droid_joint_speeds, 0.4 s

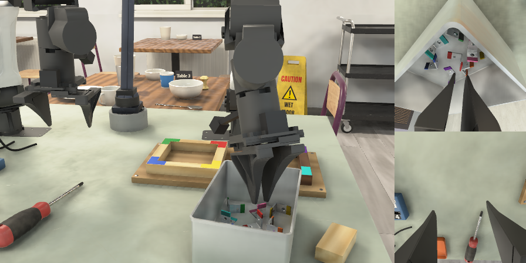R joints 47 19 86 75 93 42, 268 -47 901, 4 -4 -100, -8 100 -4, 75. L joints 1 18 99 41 100 19, 460 309 855, 37 16 -92, -35 94 3, 16. Camera 966 257 1133, -94 -7 -34, -7 100 -1

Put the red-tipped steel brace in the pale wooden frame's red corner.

[-0.02, -0.03, 0.05, -0.02, 0.00, -0.02, 0.00, 0.01, -0.02, 0.05, -0.06, 0.03, 0.01, 0.79]
